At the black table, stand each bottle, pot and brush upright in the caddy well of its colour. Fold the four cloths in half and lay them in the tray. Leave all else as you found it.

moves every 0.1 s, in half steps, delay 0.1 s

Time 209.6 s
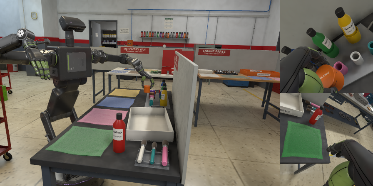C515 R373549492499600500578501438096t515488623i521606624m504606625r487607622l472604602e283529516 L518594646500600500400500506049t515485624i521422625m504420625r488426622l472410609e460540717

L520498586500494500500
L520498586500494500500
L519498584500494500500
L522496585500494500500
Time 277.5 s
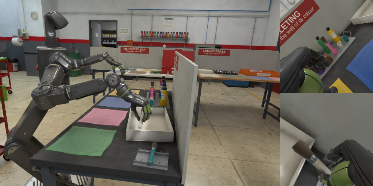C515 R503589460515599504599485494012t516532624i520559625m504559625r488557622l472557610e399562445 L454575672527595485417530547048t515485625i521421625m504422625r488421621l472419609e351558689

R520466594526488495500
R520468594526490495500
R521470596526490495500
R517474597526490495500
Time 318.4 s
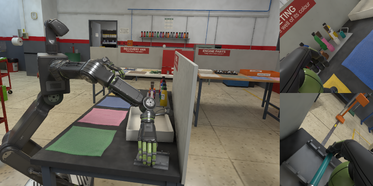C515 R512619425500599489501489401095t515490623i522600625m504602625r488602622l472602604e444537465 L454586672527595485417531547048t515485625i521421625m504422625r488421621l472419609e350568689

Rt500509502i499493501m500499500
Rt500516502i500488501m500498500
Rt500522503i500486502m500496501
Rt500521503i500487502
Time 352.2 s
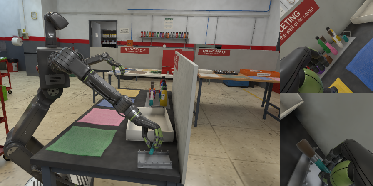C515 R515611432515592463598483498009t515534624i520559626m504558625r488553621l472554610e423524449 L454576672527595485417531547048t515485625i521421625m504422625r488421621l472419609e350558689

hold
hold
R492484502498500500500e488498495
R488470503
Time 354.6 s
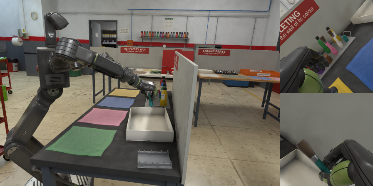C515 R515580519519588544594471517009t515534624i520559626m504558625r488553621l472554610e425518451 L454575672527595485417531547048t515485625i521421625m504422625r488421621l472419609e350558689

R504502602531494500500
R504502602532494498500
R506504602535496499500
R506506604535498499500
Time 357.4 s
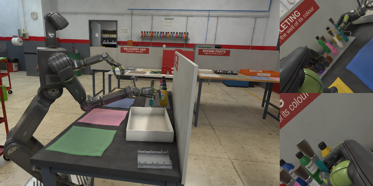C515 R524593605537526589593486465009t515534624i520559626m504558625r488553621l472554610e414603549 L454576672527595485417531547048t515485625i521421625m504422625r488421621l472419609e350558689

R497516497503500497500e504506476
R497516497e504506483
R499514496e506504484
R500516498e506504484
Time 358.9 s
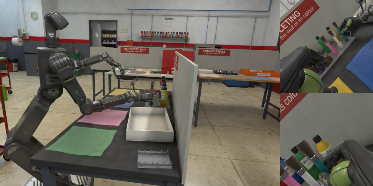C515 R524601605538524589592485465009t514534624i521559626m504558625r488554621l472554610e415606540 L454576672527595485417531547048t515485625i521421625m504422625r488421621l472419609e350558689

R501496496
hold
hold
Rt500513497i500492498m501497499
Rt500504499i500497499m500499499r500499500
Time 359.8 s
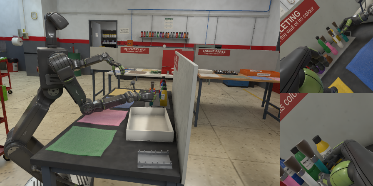C515 R524601605538524589592485465013t515532625i521560626m504559625r488554621l472556610e416606540 L454576672527595485417531547048t515485625i521421625m504422625r488421621l472419609e350558689

Rt500490500m500512500r500514500l500516500
Rr500512500
Ri500503500l501505499
hold
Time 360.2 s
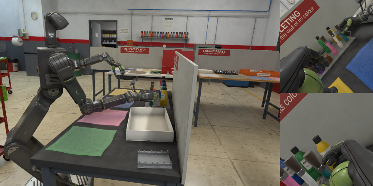C515 R524601605538524589592485465035t514521624i521572625m504572625r488570621l472573610e416606540 L454576672527595485417531547048t515485625i521421625m504422625r488421621l472419609e350558689

Rr500501500
hold
hold
hold
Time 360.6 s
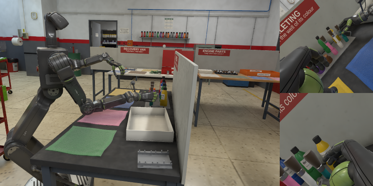C515 R524601605538524589592485465037t514521625i521573625m504573625r487573621l472575609e416606540 L454576672527595485417531547048t515485625i521421625m504422625r488421621l472419609e350558689

hold
hold
hold
hold
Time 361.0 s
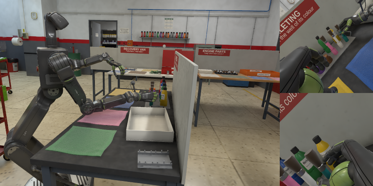C515 R524601605538524589592485465037t514521625i521573625m504573625r487573621l472575609e416606540 L454576672527595485417531547048t515485625i521421625m504422625r488421621l472419609e350558689

hold
hold
R497498497 Lt500501500i500499500m500499500r500499500l500499500
R495492489 L497498495500498500500t500503500i500497500m500497500r500497500l500497500
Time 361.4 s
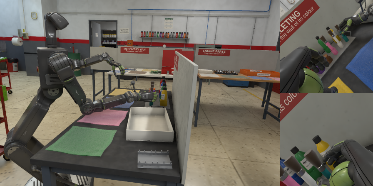C515 R524601605538524589592485465037t514521625i521573625m504573625r487573621l472575609e416606540 L454576672527595485417531547048t515485625i521421625m504422625r488421621l472419609e350558689

R490486478 L492502492500494502500
R485476465 L487504489500492502500
R481470457t501495500i500506500m500506500r500506500l500506500 L486504487499490502500
R478466454494498501500t501492500i500509500m500509500r500509500l500509500 L484508486499488504500
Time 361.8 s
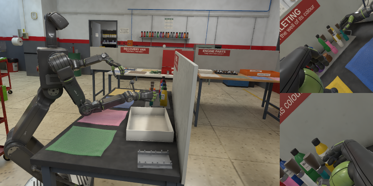C515 R522598601538524589592485465037t514521625i521573625m504573625r487573621l472575609e414607537 L452576672526595486415530543053t515487625i521419625m504419625r488419621l472416609e348558690

R476462455488494501500 L481510484499486504500
R476460463479488499500t500495500 L479512481499484504500
R474460472473484499500e530496441 L476512477498482507500
R471462476469484500500e543488427 L473514476498480507500
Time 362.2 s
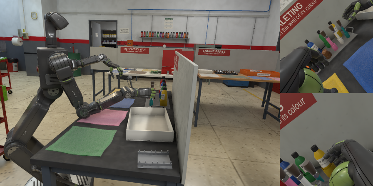C515 R518591592534532588594482470053t515513625i521581625m504581625r487581621l472583609e413609530 L448579669525596488410528534054t515487625i521419625m504419625r488418621l472416609e343558691

R468464479466484503500e549482425 L471514476498478507500
R463468485466482503500 L471516476498476507500
R457472493467482500500 L469516477498476507500
R450480498465482501500 L470516479498478507500
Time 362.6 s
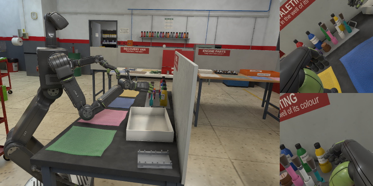C515 R511584587523553581597478487054t515512625i521581625m504582625r487581621l472583609e422606515 L443582664522597490404523518054t515487625i521419625m504419625r488418621l472416609e337558691

R443488504465482501500 L472516478498478507500
R438492508465482501500e522484490 L471516476498478507500
R435494511465482501500 L469516477498478507500
R433494513467484500500 L469516477498478509500
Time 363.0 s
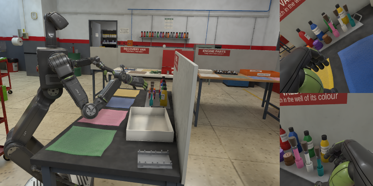C515 R499582587514573567597477505054t515512625i521581625m504582625r487581621l472583609e428602510 L436586660519598491402519501054t515487625i521419625m504419625r488418621l472416609e333558691

R433496513467484500500 L472516478498478509500
R429500514468482502500 L472516478498476507500
R426506517468484502500 L472514478500478506500
R421514520469486502500e538470496 L472514478500480506500
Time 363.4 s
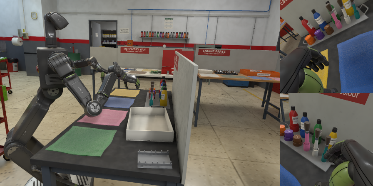C515 R484582590506587549596481522054t515512625i521581625m504582625r487582621l472583609e434598511 L430590655515599493402513484054t515487625i521419625m504419625r488418621l472416609e332560690

R417520523471486501500e548456486 L474514480498480507500
R419528521474488503500e547454490 L477512481498482507500
R421530520478488502500e540458502 L479510483499484504500
R424528519482490503500e535464514 L481512484499486504500
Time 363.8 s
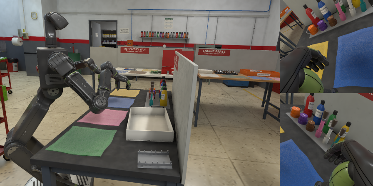C515 R466587594502596529593487535054t515512625i521581625m504582625r487582621l472583609e442590510 L425593651511599493405509469054t515487625i521419625m504419625r488418621l472416609e333562690

R431526520484492502500e531470523 L482510486499486504500
R440522517486492502500e524476529 L484506487499488504500
R450518515488492501500e518478530 L487504489499490504500
R459514510490494501500e517478527 L489504490500492502500
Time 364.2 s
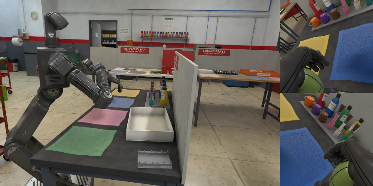C515 R451593598500599517590493542054t515512625i521581625m504582625r487582621l472583609e449584514 L421596648509599494409506460054t515487625i521419625m504419625r488418621l472416609e335565689

R467512507490496501500e516478523 L490504492500494502500
R472508505e511482520 L492502492500494502500
R483506504496498501500e507488513 L494502493
R490502501e504494507
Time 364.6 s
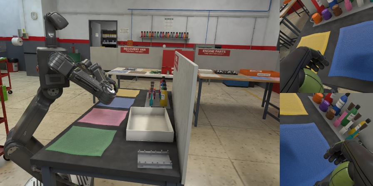C515 R444596599500599510589496546054t515512625i521581625m504582625r487582621l472583609e452579519 L419597647508600494411504455054t515487625i521419625m504419625r488418621l472416609e336566688

hold
R500498498
hold
hold
hold
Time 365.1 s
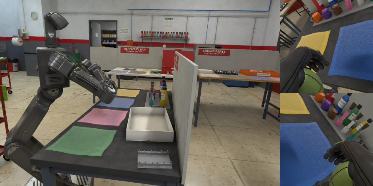C515 R442597600499600509589496546054t515512625i521581625m504582625r487582621l472583609e452578520 L419597647507600494411504454054t515487625i521419625m504419625r488418621l472416609e336567688

hold
R500500498 L499498496
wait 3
B500499497
B499498488
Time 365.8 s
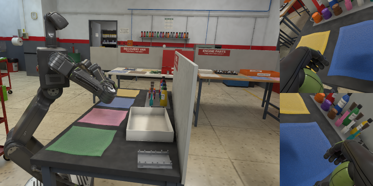C515 R443597600499600509589496546054t515512625i521581625m504582625r487582621l472583609e452579520 L419597646508600494411504454054t515487625i521419625m504419625r488418621l472416609e336567688

R499498496 B497496475
B495493461
L499496494 B493490450
B492489440
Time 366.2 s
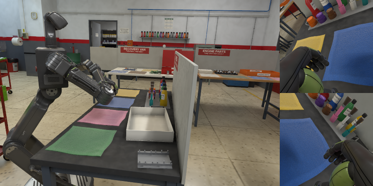C515 R445597592500600509592496540054t515512625i521581625m504582625r487582621l472583609e449579511 L424597640507600493408504460054t515487625i521419625m504419625r488418621l472416609e345567687

B491488433
B491487428
B490486425
B490487425
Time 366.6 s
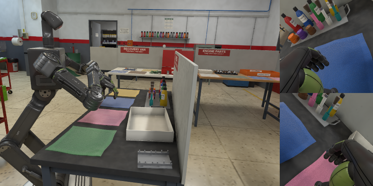C515 R448597566502600509598496521054t515512625i521581625m504582625r487582621l472583609e436579486 L437597617506600492402504479054t515487625i521419625m504419625r488418621l472416609e368567679

B490487427
B491488432
B492489439
B494491449
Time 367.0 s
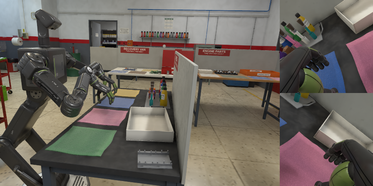C515 R445597538504600509600496500054t515512625i521581625m504582625r487582621l472583609e416579463 L445597591504600491400504501054t515487625i521419625m504419625r488418621l472416609e392567666

B495493460
B497495472
B498497486
L498498500
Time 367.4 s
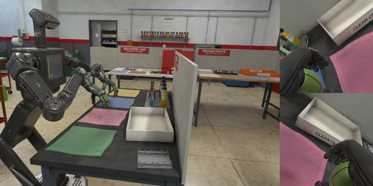C515 R440597523505600508599496487054t515512625i521581625m504582625r487582621l472583609e403579452 L448597574503600491401504514054t515487625i521419625m504419625r488418621l472416609e404567656

hold
hold
hold
hold
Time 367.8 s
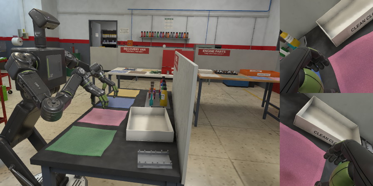C515 R440597522505600508599496486054t515512625i521581625m504582625r487582621l472583609e402579451 L448597574503600491401504514054t515487625i521419625m504419625r488418621l472416609e405567655

R498500499
R498508499 L497506497
R497516497e497494488 L499518496
R497528495500502500500e497486480 L499528494
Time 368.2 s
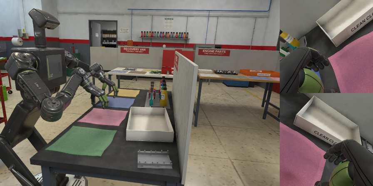C515 R440598522505600508599496486054t515512625i521581625m504582625r487582621l472583609e401579451 L448598574503600491401504514054t515487625i521419625m504419625r488418621l472416609e405567655

R499536494e496484478 L500536492500502500500
R499544494e493488479 L499544490
R496548493502502500500e493490479 L499548490
R496546493e494490483 L498548490
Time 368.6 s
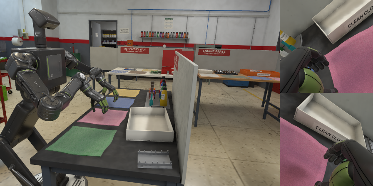C515 R440606521505600508599496486054t515512625i521581625m504582625r487582621l472583609e401576447 L448606572502600491401504515054t515487625i521419625m504419625r488418621l472416609e403570654

R497542495500502500500e493498489 L498542492
R497534497e491506496 L499534496
R498528499 L498528499
R500522498 L498520499
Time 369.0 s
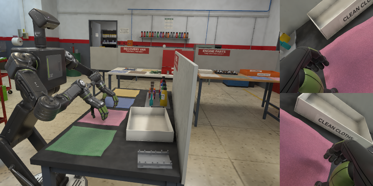C515 R440615520505600508599496485054t515512625i521581625m504582625r487582621l472583609e399576444 L448616571502600491401504515054t515487625i521419625m504419625r488418621l472416609e401574653

R500514498 L498514500
R498506499 L500506500
hold
hold
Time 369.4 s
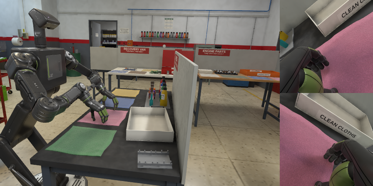C515 R440619520505600508599497485054t515512625i521581625m504582625r487582621l472583609e398577444 L448619571502600491401504515054t515487625i521419625m504419625r488418621l472416609e400576653

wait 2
R500504500 L496502499
R502508500 L496506499
hold
L498500499
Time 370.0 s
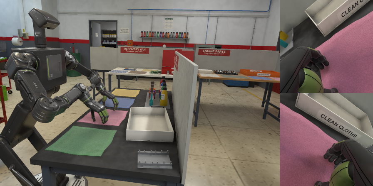C515 R440620520505600508599496485055t515512625i521581625m504582625r487582621l472583609e398577444 L448620571503600491401504515054t515487625i521419625m504419625r488418621l472416609e399576653

hold
hold
R498502499e503494497 L498500499
R498504499e505492497
hold
